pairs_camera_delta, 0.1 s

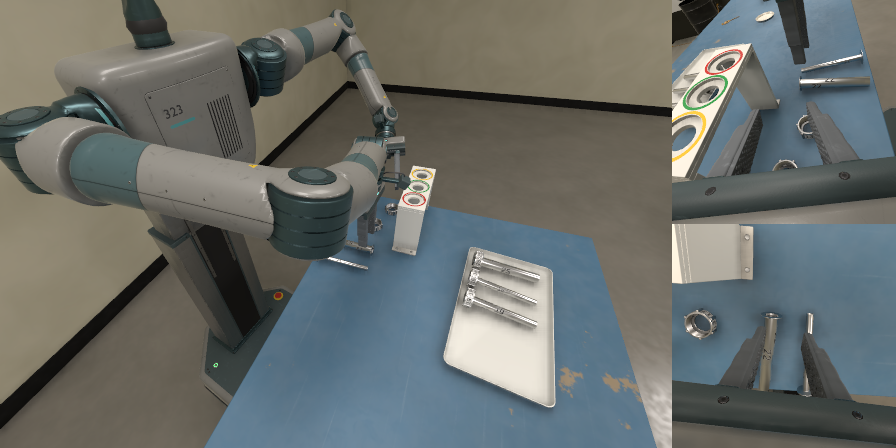R 86 33 841, 5 74 67, -43 62 -66, 47. L 158 -122 956, -5 95 -32, -97 3 23, 58. Base. Camera 690, -4 -74 -68

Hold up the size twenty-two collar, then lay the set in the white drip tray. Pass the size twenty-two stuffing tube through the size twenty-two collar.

R: position x=+7 y=+2 z=+18 rotation rx=-0.1 ry=-0.8 rz=-0.6 | L: position x=+25 y=-4 z=+57 rotation rx=+2.2 ry=-11.1 rz=-2.8 | base forward=+0 left=+0 turn_left=+0.0
